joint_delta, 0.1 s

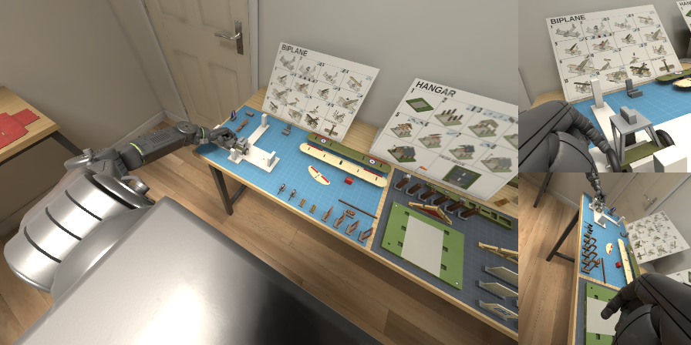R joints 80 114 -86 113 126 -68 -70, 300 -447 1044, 0 0 -100, 50 86 0, 28, tips 12 12 105, 13 67 105, 5 37 62, -9 34 55, -18 33 50. L joints 8 61 -25 71 136 -33 -48, 506 417 837, 20 -55 -81, -97 0 -24, 16, tips 12 -19 104, 12 -58 105, 5 -38 52, -9 -36 47, -18 -35 43. Torso joints 772. Base. Head 32 56. Camera 111 38 1429, 47 30 -83, 54 -84 0

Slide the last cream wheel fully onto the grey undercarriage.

R500500500499500500500501t500500500i500500500m500500500r500500500l500500500 L501498500498500498499486t501499499i501501499m500500500r500500500l500500500 B500500500
